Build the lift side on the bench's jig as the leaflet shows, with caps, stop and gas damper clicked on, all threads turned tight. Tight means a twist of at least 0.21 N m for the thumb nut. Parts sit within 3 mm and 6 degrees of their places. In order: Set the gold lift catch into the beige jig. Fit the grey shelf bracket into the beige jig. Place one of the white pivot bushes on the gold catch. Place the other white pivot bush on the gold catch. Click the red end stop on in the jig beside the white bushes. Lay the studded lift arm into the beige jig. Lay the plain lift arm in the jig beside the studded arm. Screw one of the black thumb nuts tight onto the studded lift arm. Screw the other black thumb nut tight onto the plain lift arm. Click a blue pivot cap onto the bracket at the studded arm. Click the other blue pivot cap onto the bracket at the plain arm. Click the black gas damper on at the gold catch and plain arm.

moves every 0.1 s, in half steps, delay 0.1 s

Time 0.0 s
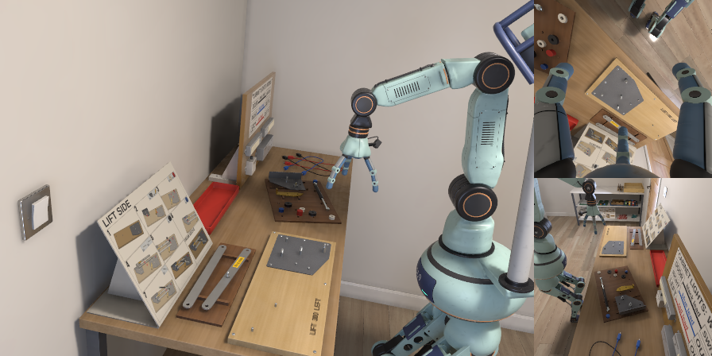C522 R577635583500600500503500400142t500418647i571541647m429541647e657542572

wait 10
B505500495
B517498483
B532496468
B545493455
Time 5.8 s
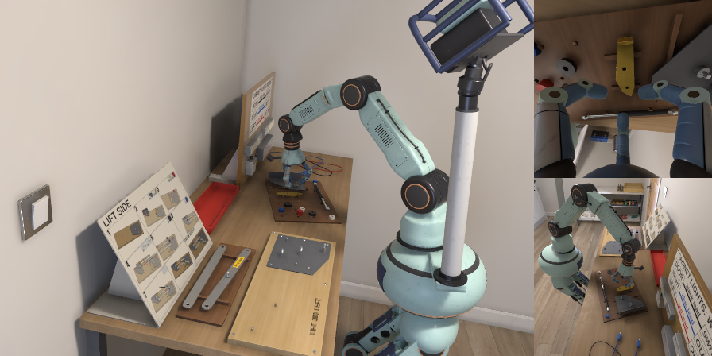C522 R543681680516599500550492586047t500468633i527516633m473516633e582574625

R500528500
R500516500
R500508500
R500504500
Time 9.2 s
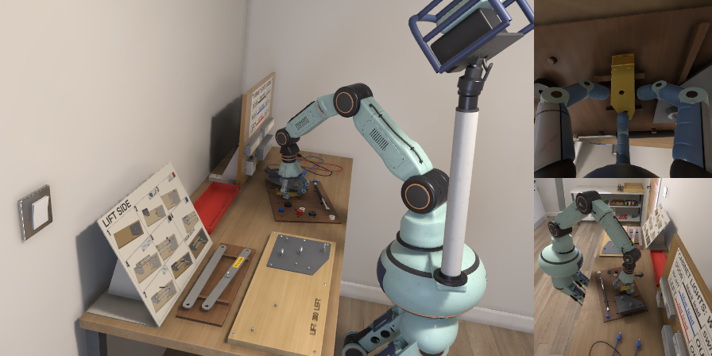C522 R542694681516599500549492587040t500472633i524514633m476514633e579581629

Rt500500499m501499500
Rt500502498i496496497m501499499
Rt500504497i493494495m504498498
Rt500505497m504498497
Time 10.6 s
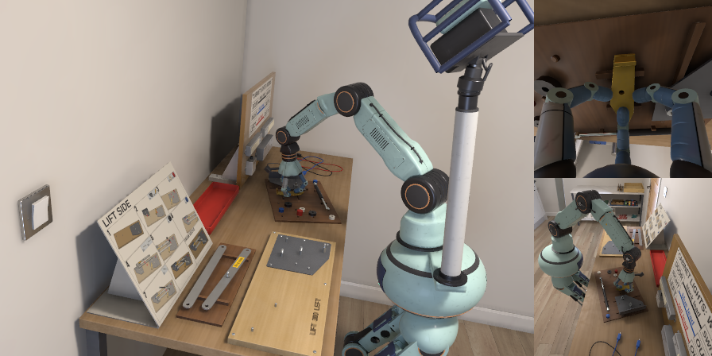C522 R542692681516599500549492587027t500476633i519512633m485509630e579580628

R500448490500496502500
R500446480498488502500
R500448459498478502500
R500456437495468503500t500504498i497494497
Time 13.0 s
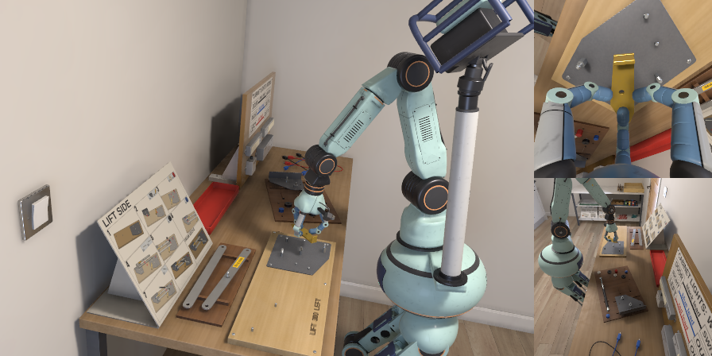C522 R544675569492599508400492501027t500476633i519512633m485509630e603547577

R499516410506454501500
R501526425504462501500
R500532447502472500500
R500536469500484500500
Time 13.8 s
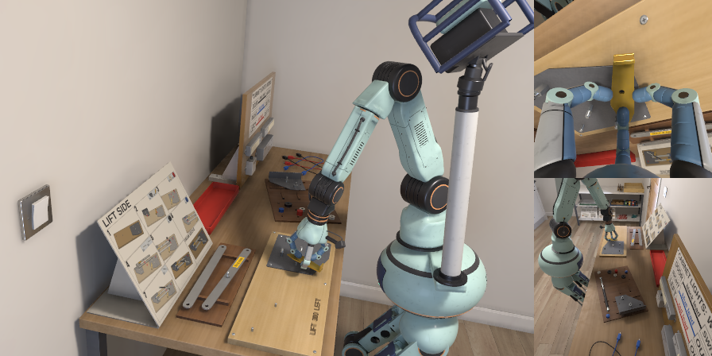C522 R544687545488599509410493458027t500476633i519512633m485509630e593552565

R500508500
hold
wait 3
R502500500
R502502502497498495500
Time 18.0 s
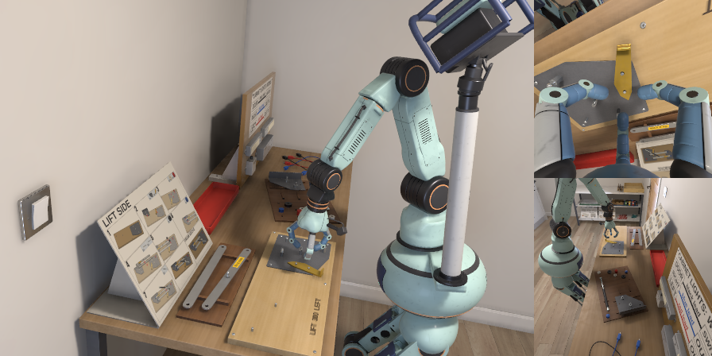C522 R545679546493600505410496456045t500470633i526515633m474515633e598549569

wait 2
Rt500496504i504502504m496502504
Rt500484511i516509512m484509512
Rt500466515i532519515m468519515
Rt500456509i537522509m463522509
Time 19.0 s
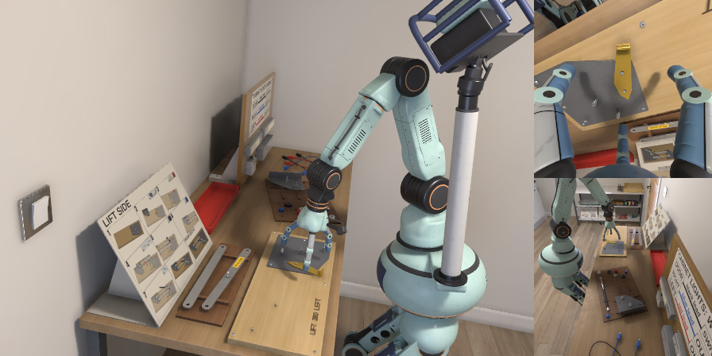C522 R545678546493600505410496456140t500420647i567539647m433539647e598549569

hold
hold
R501496506500502500500
R499490514500506500500t500504500i497498500m503498500
R499486535498512500500t500513500i490494500m510494500
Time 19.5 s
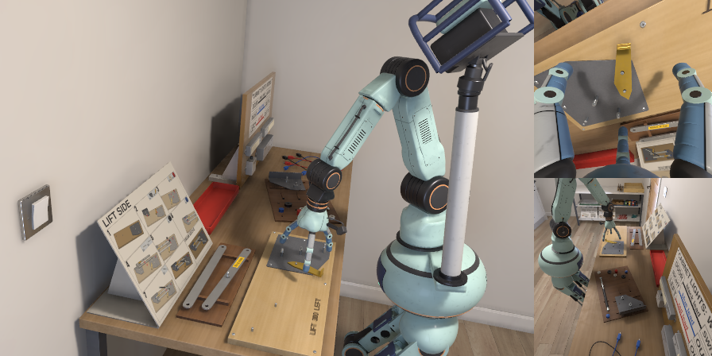C522 R545678546493600505410496457142t500418646i571541647m429541647e598549570

R499484557498518500500i490494500m510494500
R499488579498526502500t500510500i490494500m509495500
R497494597498532502500t500506500i491494500m509495500
R495498607498536500500t500505500i490494500m510495500
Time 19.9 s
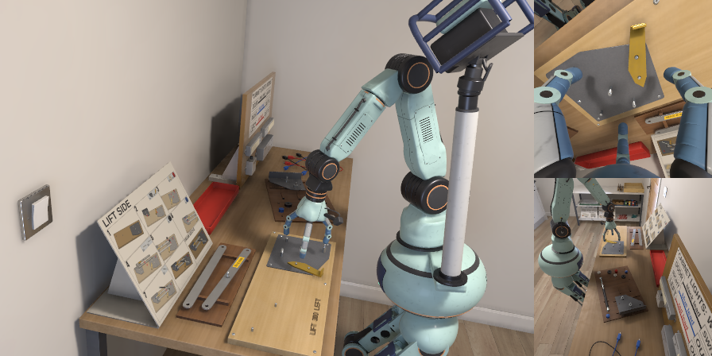C522 R545675558493600504405495469122t500431647i560534647m440534647e602547574

R496498611498538500500t500505500i490495500m509495500
R496500611498538500500t500506500i490495500m509494500
R496500611500536500500t500507500i490494500m509494500
R496500611500536500500t500508500i490494500m510494500
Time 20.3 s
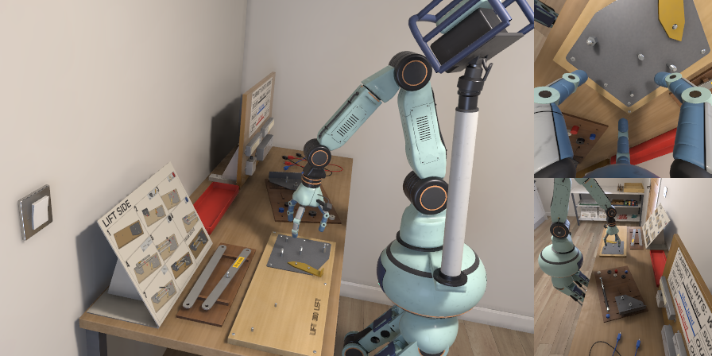C522 R544675578494600503400494493103t500437647i549529647m450529647e604546580

R497500609500536500500t500509500i490494500m510494500
R497502609500538500500t500509500i490494500m510494500
R496502611500538500500t500508500i489494500m511494500
R496500613500538500500t500511500i489494500m511494500
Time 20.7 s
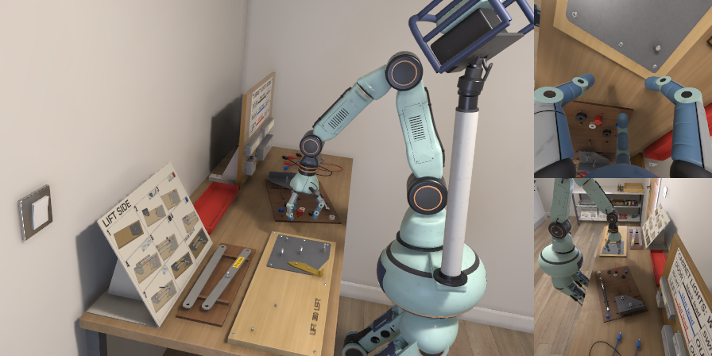C522 R543675602495600502402495520078t500447647i538522647m461522647e602548586

R496500611500536500500t500512500i489494500m511494500
R496500611498536498500t500512500i495497500m510494500
R497500609498536498500t500512500i495497500m505497500
R496502611500538500500t500512500i496498500m504498500
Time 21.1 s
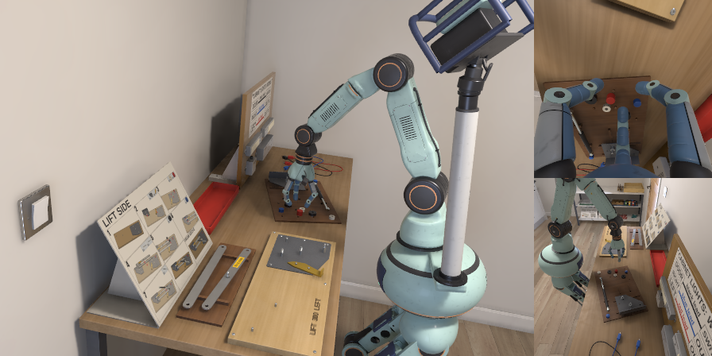C522 R542674629496600501413496549047t500462647i524514647m475514647e597551595

R497502609500538500500t500502500i496498499m504498499
R497500609500536498500t500504498i492495497m508495497
R497500609500536498500t500501499i499499499m501499499
R497502609500536500500t500506499i496498499m503498499
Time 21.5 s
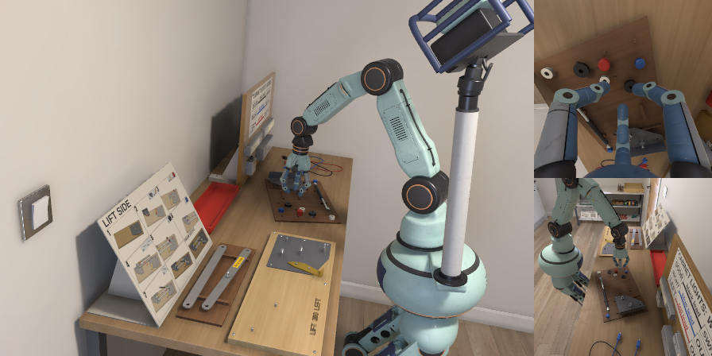C522 R541675650497600501428498569035t500471647i521512647m480512647e592557607

R497502609500536500500t500507499i494496498m506497498
R497500609500536500500t500507498i493496497m507496497
R497500609500536498500t500500501i505502501m496503501
R497502609502538498500i507504503m493504503
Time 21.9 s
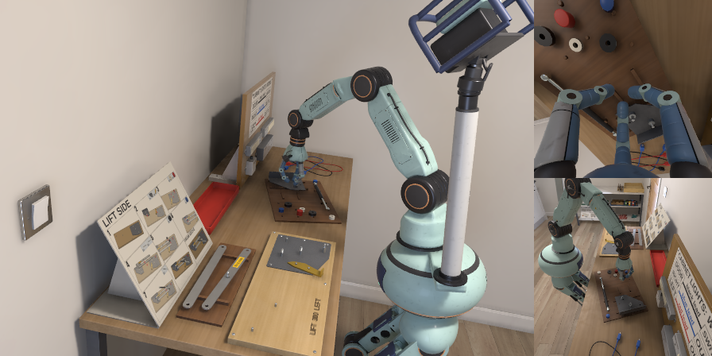C522 R540675677498600500452499588019t500478645i513508644m487508644e588566620

R497502609502538500500
R498506604500534500500
R497514595500532500500
R497522575502526498500
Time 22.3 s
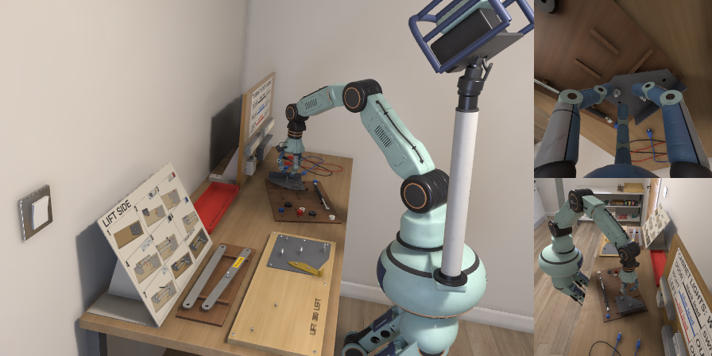C522 R539675700499600500478500597030t500476646i520511647m480511647e586579635

R497526555502518498500
R498524530502510500500
R500518512
R499508504
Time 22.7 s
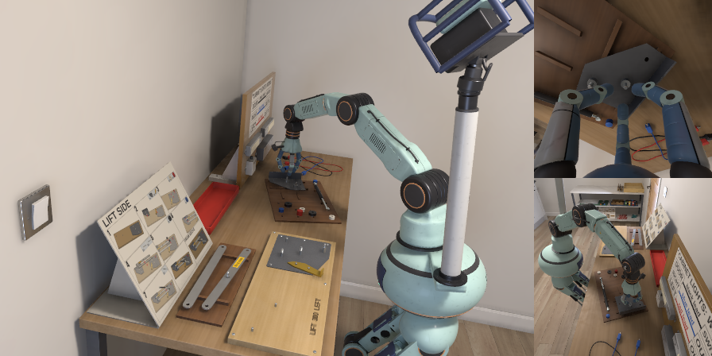C522 R539679712500600500491500600031t500476646i520512647m480512647e585592644

hold
hold
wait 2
R498502500
R496504499500498500500
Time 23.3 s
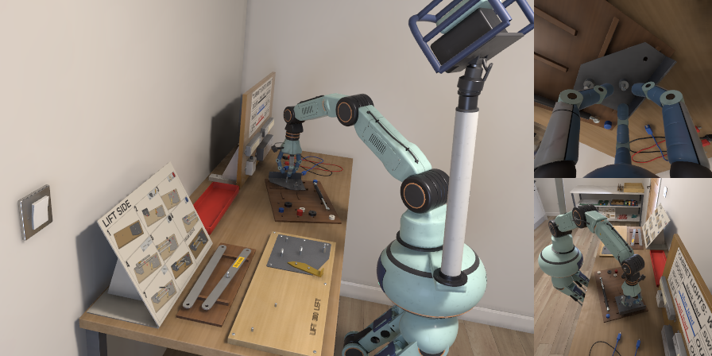C522 R539681713500600500492500600031t500476646i520512647m480512647e585592644

R496506501500496500500
R498510502
R500512500
R500510498
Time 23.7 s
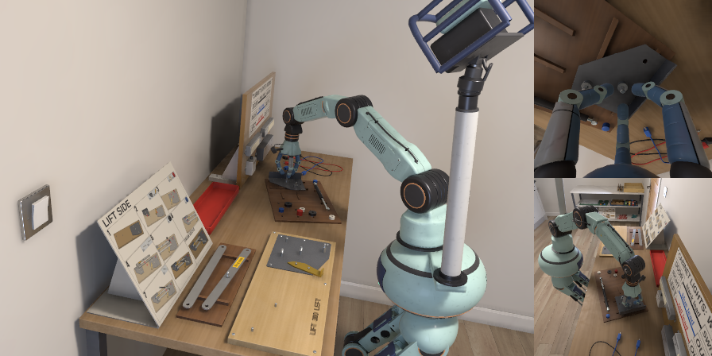C522 R538683713500600500490500600031t500476646i520512647m480512647e584593644

R500510500
R500510500
R500510500
R500510500
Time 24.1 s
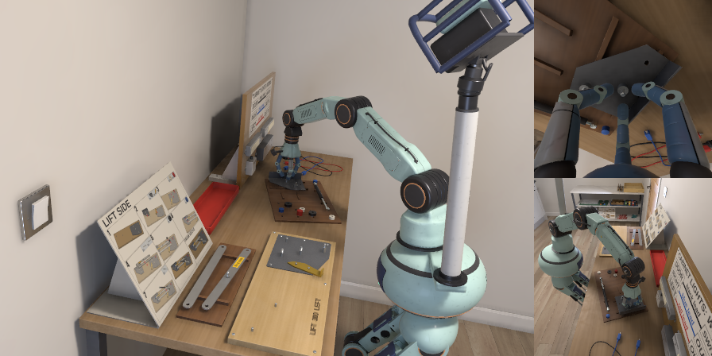C522 R538685713500600500491500600031t500476646i520512647m480512647e584594644

R500510500
R500510500
R500512500
R500512500
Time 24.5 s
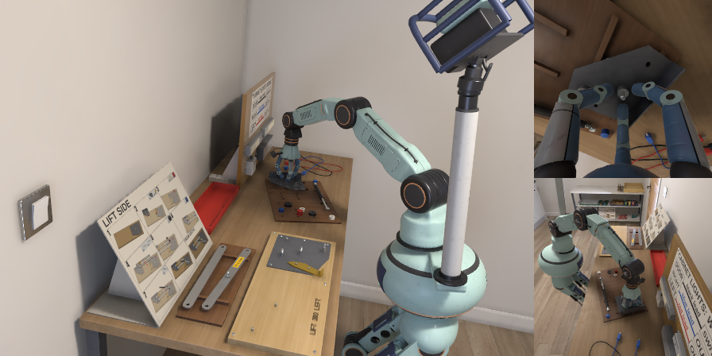C522 R538687713500600500491500600031t500476646i520512647m480512647e584595645

R500510500
R500510500
R500510500
R500500500
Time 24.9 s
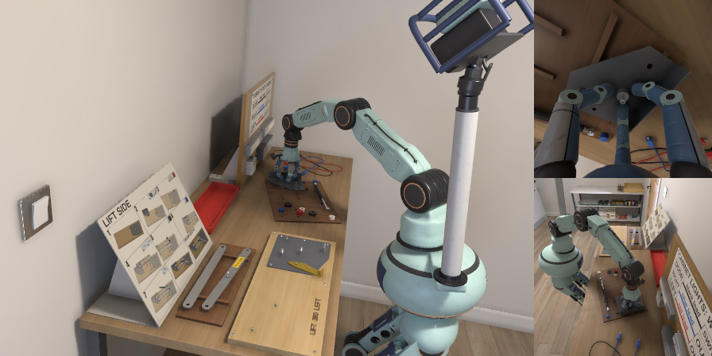C522 R538689713500600500491500600031t500476646i520511647m480511647e583596645

Ri501501500m499501500
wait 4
Rt500501500i499500500m501500500
Rt500508500i493496500m507496500
Rt500507497i491495496m509495496
Rt500516493i480488489m521488489
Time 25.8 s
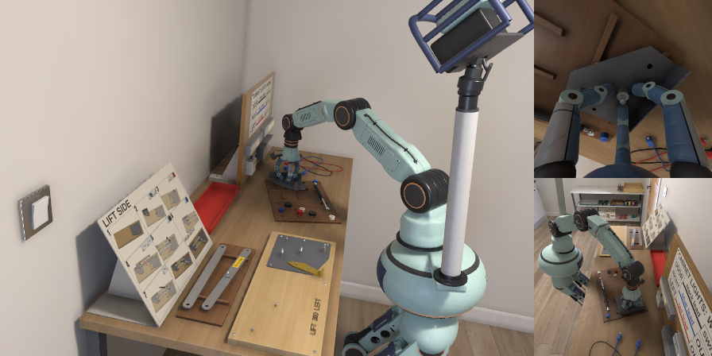C522 R538689713500600500491500600028t500478646i519511647m481511647e583596645

Rt500523487i471483479m529483479
Rt500521488i474485481m526485481
Rt500518490i478488485m522488485
Ri478488483m522488483
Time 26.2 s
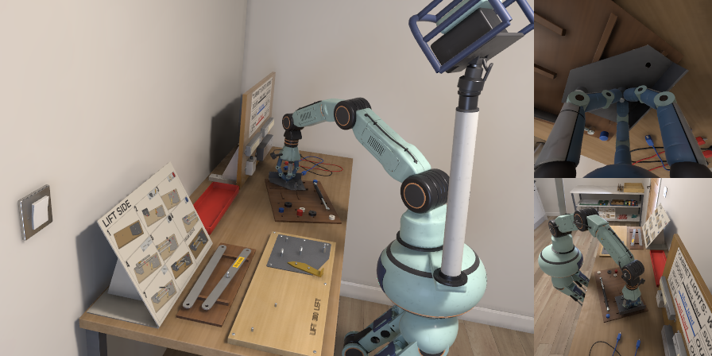C522 R538689713500600501491499600005t500489642i510505642m491505642e583596645

Rt500516491i477488483m523487483
Rm523487482
hold
R500500500
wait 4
Rt500514491i479488484m521488484
Rt500505497i490494493m510494493
Rt500492502i504503501m495503501
Rt500487504i511507504m489507504
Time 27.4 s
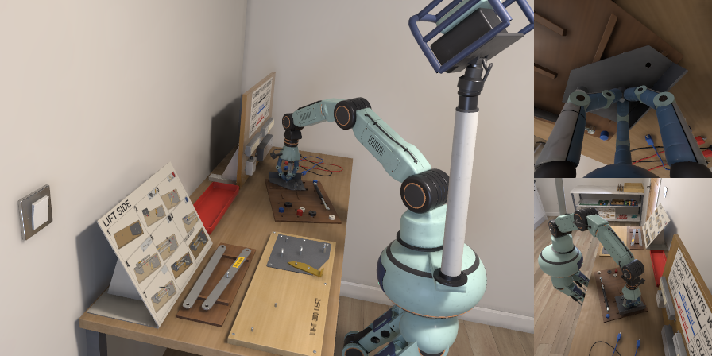C522 R538688713500600501490499600005t500489643i510505643m491505643e583596645

Rt500485504i513508504m487508504
Rt500488503i509506503m491505503
Rt500497501i503502501
Rt500501500
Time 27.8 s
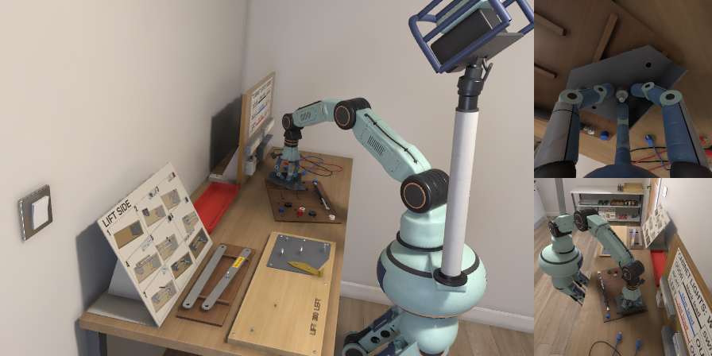C522 R538689713500600500491500600032t500475646i520512646m480512647e583596645

hold
R500498500
R500492498
R500484498
R500476498498502500500
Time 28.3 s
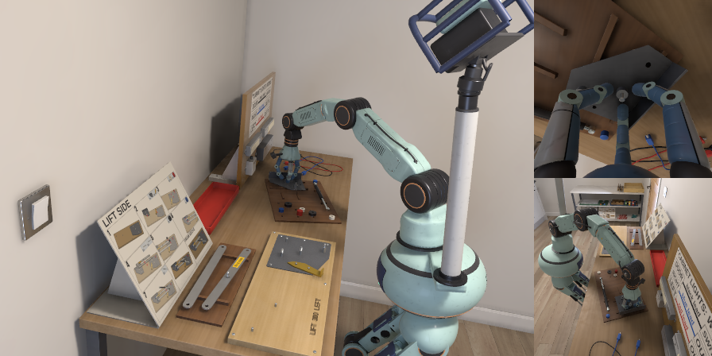C522 R538688713500600500491500600032t500476647i521512647m479512647e583595645

R500474500
R500478500
R500484500
R500490500
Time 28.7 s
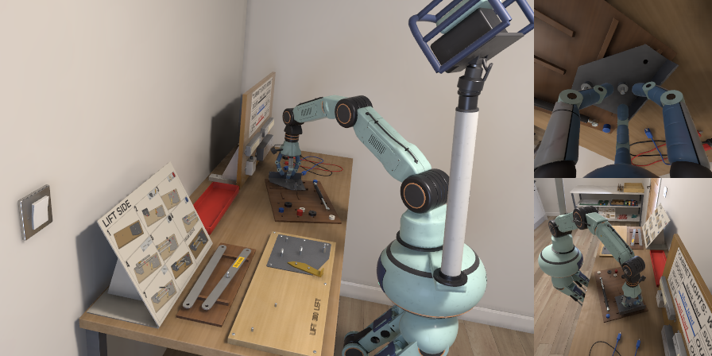C522 R538683713500600500491500600032t500476647i521512647m479512647e584594644

R500496500
hold
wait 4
R498504500
R498508500
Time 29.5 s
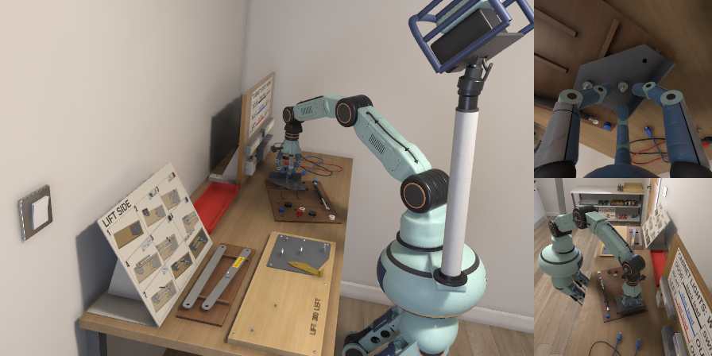C522 R538681713500600499491501600032t500476647i521512647m479512647e584593644

R498510500500498498500
R500510500
R500510500500500500500
R500510500
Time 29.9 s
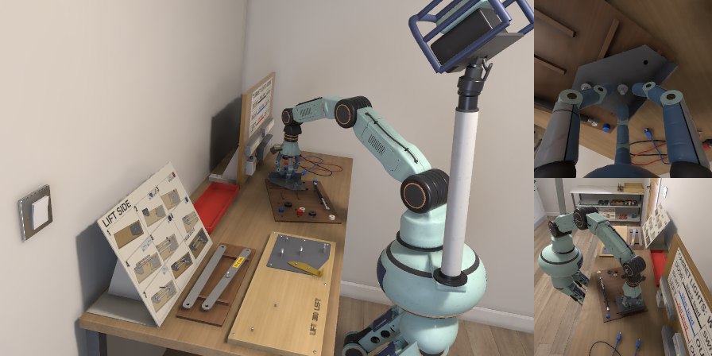C522 R538683713501600500491500600032t500476647i521512647m479512647e584594644

R500510500
R500510500
R500510500
R500510500
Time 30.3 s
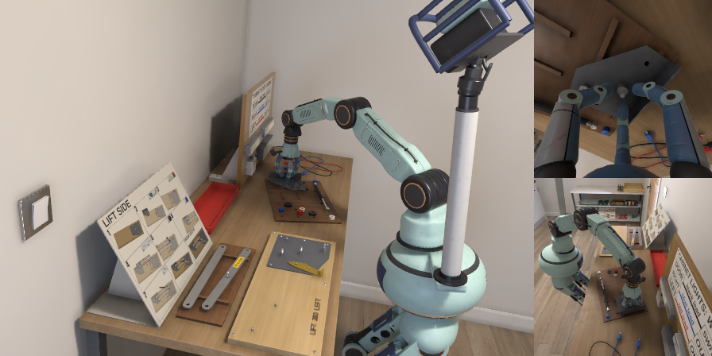C522 R538686713501600500491501600032t500476647i521512647m479512647e583595645

R500510500
R500510500
R500510500
R500510500
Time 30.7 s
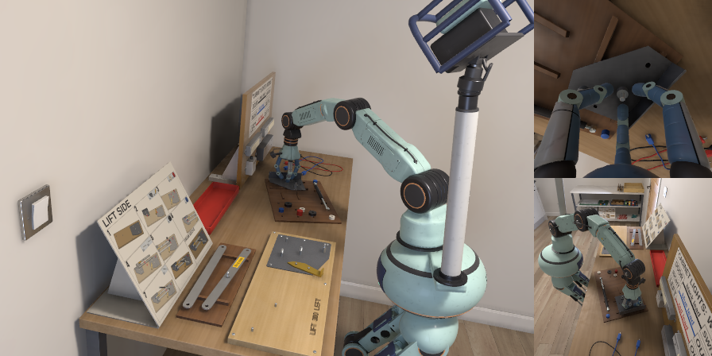C522 R538688713501600500491501600032t500476647i521512647m479512647e583596645

R500510500
R500510500
R500500500
hold
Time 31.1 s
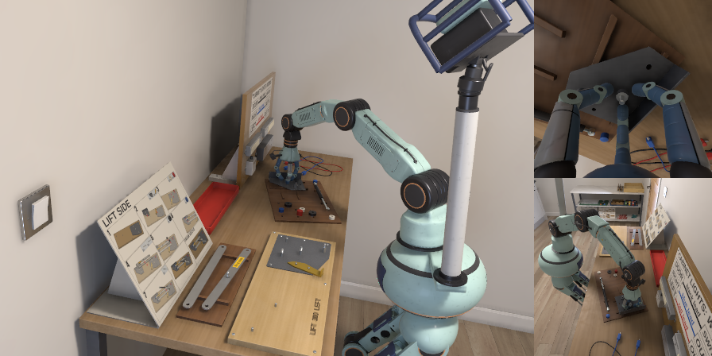C522 R538689713500600500491500600032t500476647i520512647m479512647e583597645

R500500500
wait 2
Ri501500500
Rt500501500i499499500m502499500
Rt500510500i496497500m505498500
Rt500510500m505497500
Rt500505500i495497500m505497500
Rt500503500i495497500m505497500
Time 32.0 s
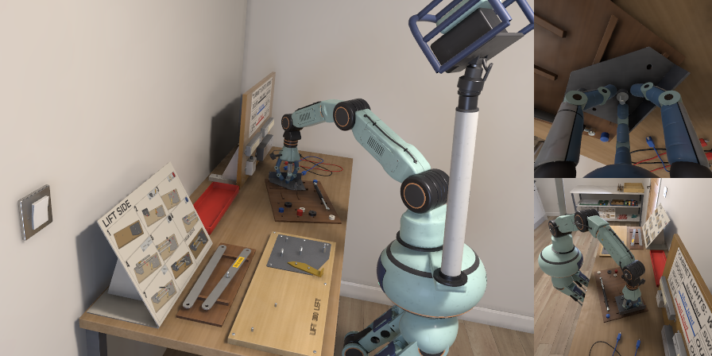C522 R538689713501600500491500600023t500483647i518510647m482510647e583597645

Rt500501499i499500499m501499499
Rt500512495i488493493m513493493
Rt500520489i478488485m523487484
Rt500522487i476486482m526485481
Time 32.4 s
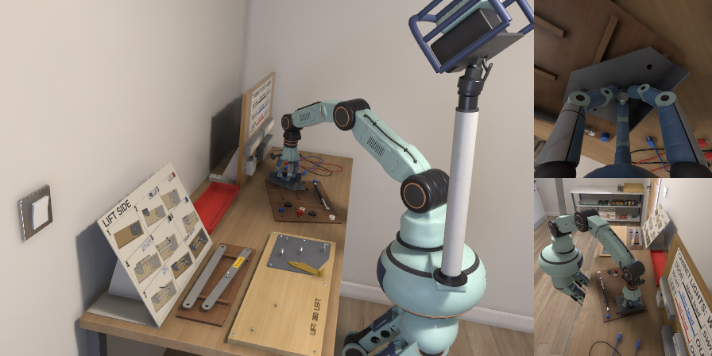C522 R538689713501600499491501600015t500485646i513508645m486508646e583597645

hold
Rt500515492i484490490m518489488
Rt500514493i485491491m517490489
Rm518489489
hold
R500494500
R500486500i485491491m517490489
R499470496
R500456490500498500500t500516491i482490489m520488487
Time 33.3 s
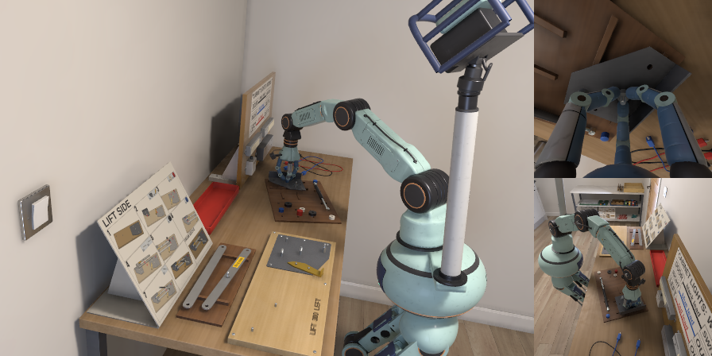C522 R538688713501600499491501600012t500487646i512507645m487508646e583596645

R497446473500496500500t500518490i480489487m521487485
R494444456500492500500t500519489i480489486m522486484
R493454433500490500500t500518489
R490470416500488500500i481489487
